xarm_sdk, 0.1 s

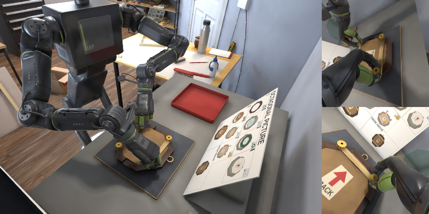R 599 -182 52, -1 0 -100, 91 42 -1, 16, tips 16 32 124, 24 63 126, 6 62 125, -10 42 57, -22 41 52. L 435 -62 53, 0 0 -100, -64 77 0, 16, tips 15 -32 124, 24 -62 125, 6 -64 125, -10 -42 56, -22 -41 52. Base. Camera 876 -457 632, -50 59 -64, 75 67 4
right.set_servo_cartesian([598.6, -182.3, 52.1, -179.7, 0.0, 114.7])
right.set_gripper_position(138)
right.move_thumb(15.7, 32.1, 124.5)
right.move_index(24.1, 63.2, 125.7)
right.move_middle(5.7, 62.1, 124.9)
right.move_ring(-9.7, 41.5, 57.0)
right.move_little(-21.7, 41.4, 51.5)
left.set_servo_cartesian([434.7, -62.2, 52.5, 179.8, 0.0, -140.1])
left.set_gripper_position(143)
left.move_thumb(15.2, -32.0, 123.7)
left.move_index(23.8, -62.4, 125.2)
left.move_middle(5.7, -63.8, 125.2)
left.move_ring(-9.7, -41.6, 56.5)
left.move_little(-21.6, -40.7, 51.6)
base.move(0.0, 0.0, 0.0)

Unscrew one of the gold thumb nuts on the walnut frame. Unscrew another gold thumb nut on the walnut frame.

right.set_servo_cartesian([598.2, -182.1, 51.7, -179.7, -0.1, 136.7])
right.set_gripper_position(9)
right.move_thumb(17.3, 50.3, 118.6)
right.move_index(22.7, 52.3, 122.6)
right.move_middle(5.4, 54.2, 122.2)
right.move_ring(-10.5, 42.2, 56.6)
right.move_little(-21.3, 41.0, 51.9)
left.set_servo_cartesian([435.5, -61.9, 52.4, 179.7, 0.0, -116.1])
left.set_gripper_position(10)
left.move_thumb(16.8, -46.0, 119.1)
left.move_index(22.5, -55.1, 123.1)
left.move_middle(5.6, -54.7, 122.1)
left.move_ring(-9.8, -42.2, 55.8)
left.move_little(-21.0, -40.3, 52.0)
base.move(-0.2, -0.1, 0.0)
